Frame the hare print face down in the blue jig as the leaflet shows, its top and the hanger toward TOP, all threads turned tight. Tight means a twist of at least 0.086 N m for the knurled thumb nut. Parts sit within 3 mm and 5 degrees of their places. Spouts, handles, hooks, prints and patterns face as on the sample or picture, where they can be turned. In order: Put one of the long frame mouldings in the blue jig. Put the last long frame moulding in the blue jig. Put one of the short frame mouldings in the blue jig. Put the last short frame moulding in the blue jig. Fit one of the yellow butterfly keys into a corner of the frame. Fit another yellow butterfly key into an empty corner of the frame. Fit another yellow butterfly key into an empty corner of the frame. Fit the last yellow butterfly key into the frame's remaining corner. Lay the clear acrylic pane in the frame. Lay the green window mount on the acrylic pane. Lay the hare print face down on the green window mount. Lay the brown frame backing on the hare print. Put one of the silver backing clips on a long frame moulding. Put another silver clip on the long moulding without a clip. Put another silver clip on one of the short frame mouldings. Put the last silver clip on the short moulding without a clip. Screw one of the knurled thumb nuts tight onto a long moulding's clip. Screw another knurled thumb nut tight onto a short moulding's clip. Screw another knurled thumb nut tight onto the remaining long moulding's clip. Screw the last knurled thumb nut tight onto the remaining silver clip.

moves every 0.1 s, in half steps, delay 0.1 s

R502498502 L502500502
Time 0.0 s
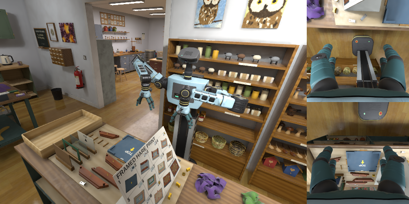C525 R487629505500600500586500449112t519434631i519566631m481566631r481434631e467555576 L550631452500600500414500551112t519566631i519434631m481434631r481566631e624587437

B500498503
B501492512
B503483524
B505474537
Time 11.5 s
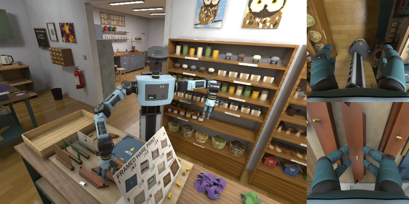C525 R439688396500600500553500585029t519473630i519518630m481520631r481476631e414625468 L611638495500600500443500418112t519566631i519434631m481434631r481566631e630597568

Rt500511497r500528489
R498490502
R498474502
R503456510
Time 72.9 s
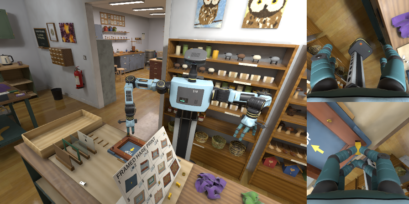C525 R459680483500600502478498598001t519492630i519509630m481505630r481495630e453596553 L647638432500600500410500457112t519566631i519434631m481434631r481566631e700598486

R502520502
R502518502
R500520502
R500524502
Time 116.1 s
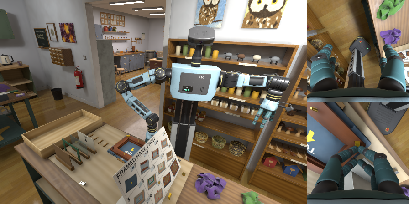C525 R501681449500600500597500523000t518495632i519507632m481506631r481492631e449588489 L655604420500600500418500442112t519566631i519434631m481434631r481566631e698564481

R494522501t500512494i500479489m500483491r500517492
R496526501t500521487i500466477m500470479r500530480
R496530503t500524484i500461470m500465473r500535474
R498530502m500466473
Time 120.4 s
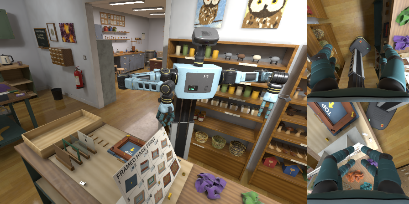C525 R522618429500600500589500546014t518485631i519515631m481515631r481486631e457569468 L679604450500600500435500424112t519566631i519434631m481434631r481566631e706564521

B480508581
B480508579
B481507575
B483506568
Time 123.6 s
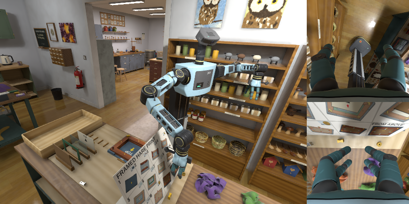C525 R536664380500600502549499587031t518477631i519524631m481524631r481477631e495579437 L699604518500600500474500403112t519566631i519434631m481434631r481566631e693564593

R461562439
R472542455496496501500
R483522476
R493510491
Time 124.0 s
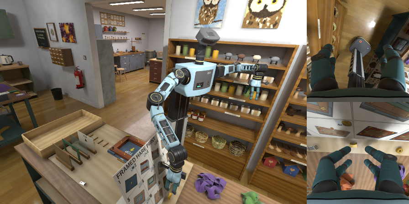C525 R530675370500600501547499588031t518477631i519524631m481524631r481477631e504587433 L699604517500600500474500403112t519566631i519434631m481434631r481566631e693564593

R498502498
hold
hold
hold
hold
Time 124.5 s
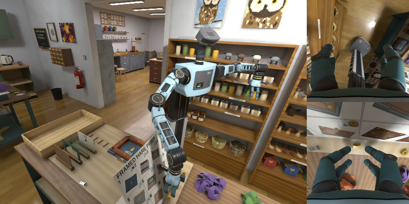C525 R528677367500600500546500589031t518477631i519524631m481524631r481477631e506588433 L699604518500600500474500403112t519566631i519434631m481434631r481566631e693564593

hold
R500498502
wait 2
R506510497
R509524493502500500500
R513542490
R513552490
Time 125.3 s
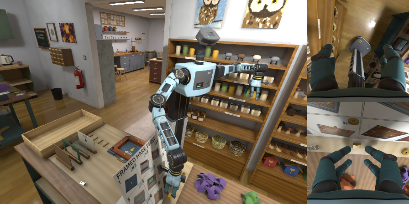C525 R529679367500600500546500589031t518477631i519524631m481524631r481477631e507589432 L699604518500600500474500403112t519566631i519434631m481434631r481566631e693564593

R509550495
R506540499
R500524502
hold
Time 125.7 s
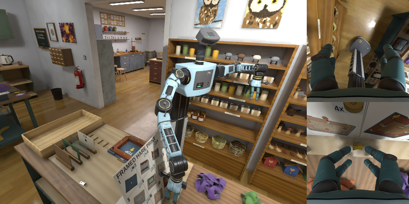C525 R531687365500600501546499589031t518477631i519524631m481524631r481477631e516595430 L699604517500600500474500403112t519566631i519434631m481434631r481566631e693564593

hold
hold
hold
Rt500504500i500495500m500494500r500505500
hold
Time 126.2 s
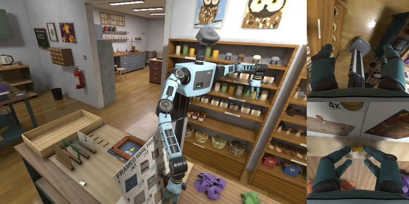C525 R531688365500600501546499589031t518477631i519524631m481524631r481477631e517596430 L699604518500600500474500403112t519566631i519434631m481434631r481566631e693564593

Rt500504500i500495500m500494500r500505500
Rt500504500i500495500m500494500r500505500
Rt500504500i500495500m500494500r500505500
Rt500499500i500499500m500494500r500505500
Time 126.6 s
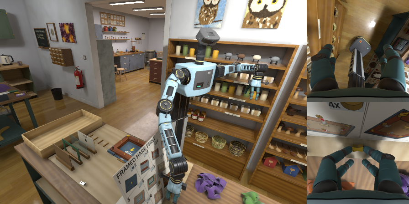C525 R531688365500600501546499589022t518481631i519519631m481517631r481482631e517595430 L699604518500600500474500403112t519566631i519434631m481434631r481566631e693564593

Rm500494500r500505500
Ri500500499m500494500r500505500
Rm500494500r500505500
Rm500494500r500505500
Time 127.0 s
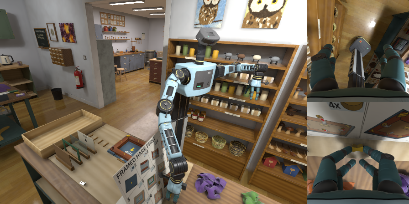C525 R531688365500600501546499589023t518480631i519519632m481510631r481488631e517595430 L699604518500600500474500403112t519566631i519434631m481434631r481566631e693564593

Rr500505500
Rr500505500
Rt500510497i500486495m500486492r500513493
Rt500519492i500471487m500472482r500526483
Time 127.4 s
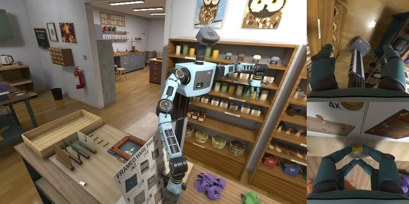C525 R531688365500600501546499589023t518480631i519519631m481506632r481492632e517595430 L699604518500600500474500403112t519566631i519434631m481434631r481566631e693564593

Rt500526487i500463477m500464471r500535473
Ri500464478m500465473
R498490502t500523489i500464478r500533475
R498474502
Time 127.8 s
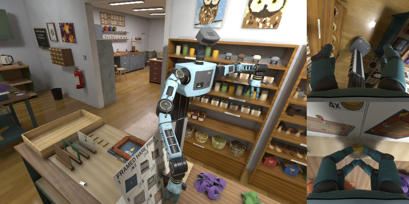C525 R531688365500600501546499589017t518483630i519517630m481504631r481494630e517595430 L699604518500600500474500403112t519566631i519434631m481434631r481566631e693564593

R490448501500498500500
R478422501500496500500
R464398501500492500500
R454382502500490500500
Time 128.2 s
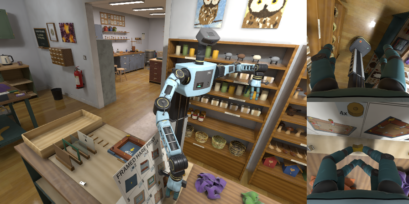C525 R530682365500600500545500589017t518483630i519517630m481504631r481494630e512592431 L699604518500600500474500403112t519566631i519434631m481434631r481566631e693564593

R446374503500488500500
R442372504500486500500
R440370504502486500500
R436372507502486500500
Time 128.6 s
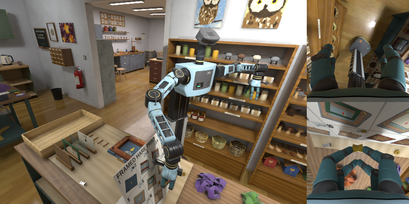C525 R522662365500600500539501592017t518483630i519517630m481504631r481494630e500581434 L699604518500600500474500403112t519566631i519434631m481434631r481566631e693564593

R435372509502486500500
R431376511502486500500
R427378514500486500500
R422382519502486500500
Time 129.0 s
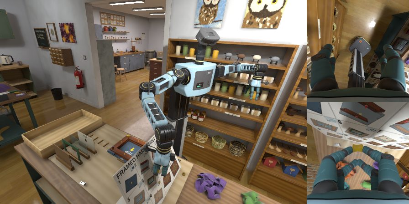C525 R511642366499600500532500595017t518483630i519517630m481504631r481494630e491572439 L699604518500600500474500403112t519566631i519434631m481434631r481566631e693564593

R416386521500486500500
R409394527502486500500
R402404534500486500500
R395416543500486500500
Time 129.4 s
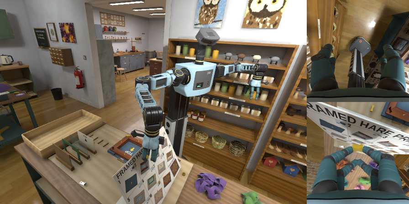C525 R498623369500600500524500597017t518483630i519517630m481504631r481494630e485565445 L699604518500600500474500403112t519566631i519434631m481434631r481566631e693564593

R388436552500488500500e465472551
R385458562500488500500
R385486572502488500500
R390512580502486500500
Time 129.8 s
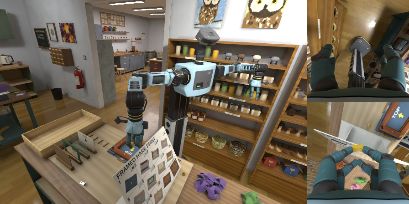C525 R480612376500600500517500599017t518483630i519517630m481504631r481494630e480560453 L699604518500600500474500403112t519566631i519434631m481434631r481566631e694564593

R396536585502486502500
R407554585500486502500
R417568588500486502500
R425578589500486500500e482494563
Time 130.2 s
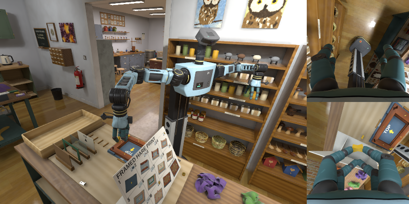C525 R463616389500600501509499600017t518483630i519517630m481504631r481494630e475555464 L699604518500600500474500403112t519566631i519434631m481434631r481566631e694564592

R433586590500488500500e483504557
R439590589500488500500
R448594590500488500500
R452596589500486500500i500463477
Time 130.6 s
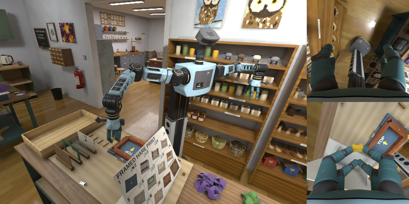C525 R451630404500600500502500600017t518483630i519517630m481504631r481494630e472555474 L699604518500600500474500403112t519566631i519434631m481434631r481566631e694564592

R456596591500486500500
R462596592500486500500
R465596596500488502500e493524537
R469596597500488502500
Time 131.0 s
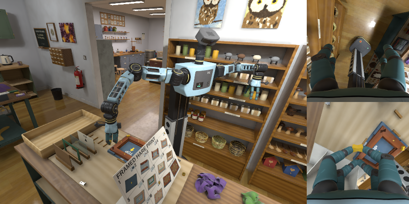C525 R443646418500600500494500600017t518483630i519517630m481504631r481494630e471556480 L699604518500600500474500403112t519566631i519434631m481434631r481566631e694564592

R473596601500486502500
R478594602500486500500
R481588599500486500500
R485580597500488500500
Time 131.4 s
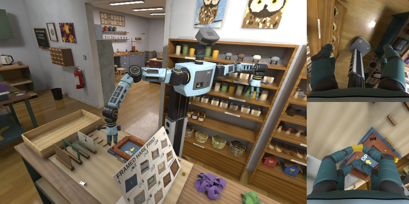C525 R439662434500600500486500599017t518483630i519517630m481504631r481494630e470561486 L699604518500600500474500403112t519566631i519434631m481434631r481566631e694564592

R489566582500490500500
R493550566500492500500
R496532543
hold
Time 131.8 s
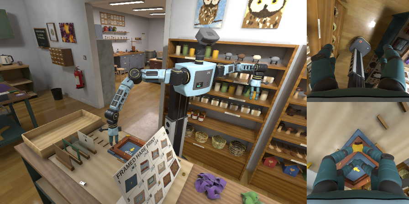C525 R436674448500600500480500598017t518483630i519517630m481504631r481494630e470566492 L699604518500600500474500403112t519566631i519434631m481434631r481566631e694564592

hold
hold
hold
R503508495502500502500
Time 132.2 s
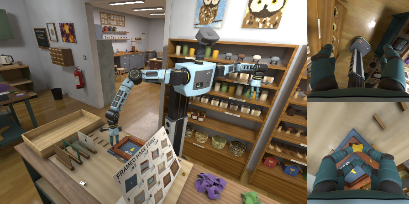C525 R436676451500600500479500598017t518483630i519517630m481504631r481494630e470567493 L699604518500600500474500403112t519566631i519434631m481434631r481566631e694564592

R507516489502498502500
R510524485e500520482
R510522483502498502500e499520480
R506516487
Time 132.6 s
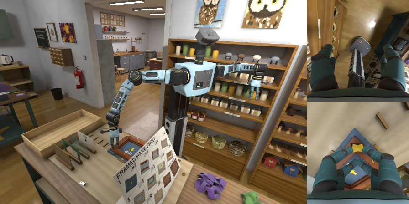C525 R437679450500600501478499598017t518483630i519517630m481504631r481494630e470568491 L699604518500600500474500403112t519566631i519434631m481434631r481566631e694564592

hold
hold
hold
hold
R502502502
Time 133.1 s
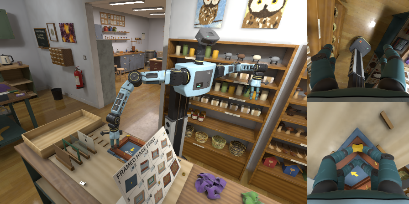C525 R438680448499600502478498598017t518483630i519517630m481504631r481494630e470570489 L699604518500600500474500403112t519566631i519434631m481434631r481566631e694564592

R502506502498498502500
R502510500
R502514500
R502514500500500500500
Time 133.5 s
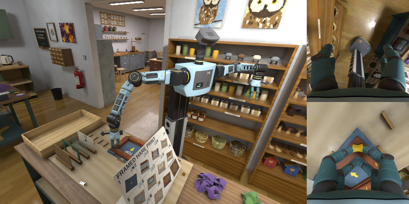C525 R438682448498600501478498597017t518483630i519517630m481504631r481494630e470570489 L699604518500600500474500403112t519566631i519434631m481434631r481566631e694564592

R500514502
R500514502t500522490i500463476
R500516500
R498516500
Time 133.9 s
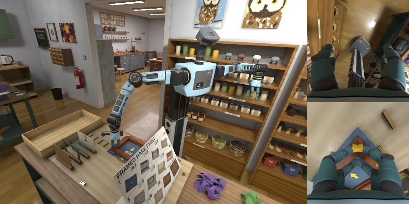C525 R438683448498600501478498597017t518483630i519516630m481504631r481494630e470572488 L700604518500600500474500403112t519566631i519434631m481434631r481566631e694564592

hold
hold
hold
R498504500t500517493i500471484m500473481r500526482
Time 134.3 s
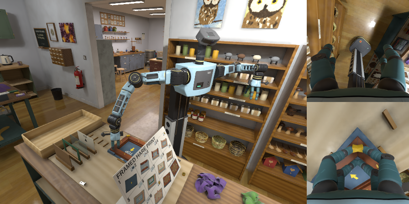C525 R438683448497600501478499597017t518483629i519516630m481504631r481494630e470572488 L700604518500600500474500403112t519566631i519434631m481434631r481566631e694564592

R498498500t500506498i500489496m500490495r500510495
R498496500t500499500i500501500m500501500r500499500
R500494500t500497500i500503500m500503500r500497500
R500484500500504498500t500495500i500505500m500505500r500495500
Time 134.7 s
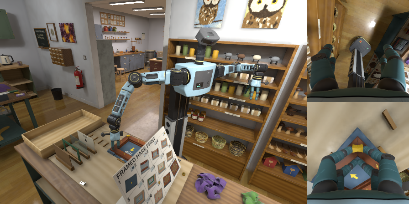C525 R438683448498600501478498597021t518482630i519518630m481506631r481492631e470572488 L699604518500600500474500403112t519566631i519434631m481434631r481566631e694564592

R500476498500512500500t500491501i500508500m500517500r500486500
R498476498500530500500t500493501r500486500
R497484494500552500500t500499501i500502500
R495492493500570500500t500503500i500499500
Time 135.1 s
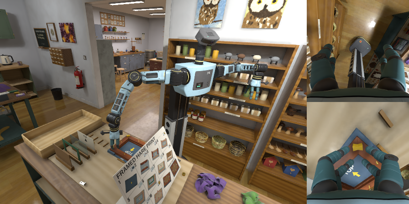C525 R438680448498600501487498599036t518473631i519526631m481519631r481480631e470569488 L699604518500600500474500403112t519566631i519434631m481434631r481566631e694564592

R494498489498580500500t500503500e501502490
R493498491498584500500e500500488
R493498491498586500500m500501500e500502486
R493496491498588500500e500500482
